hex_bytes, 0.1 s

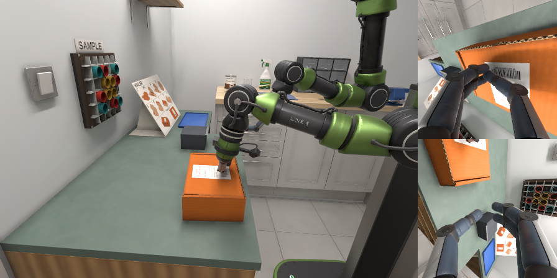R 121 243 751, -83 56 -1, -56 -83 -1, 17, tips 0 -18 146, 12 16 146, -12 16 147. L 58 325 601, 0 79 61, -34 58 -74, 0, tips 0 1 144, 12 -5 146, -12 -6 146. Base. Camera 1240, 1 38 93, 100 -3 0

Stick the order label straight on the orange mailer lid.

800800800800800800DE08008008008008008008008008007158537F6800800800FF98007F77F38008117F580080E7F9800800800
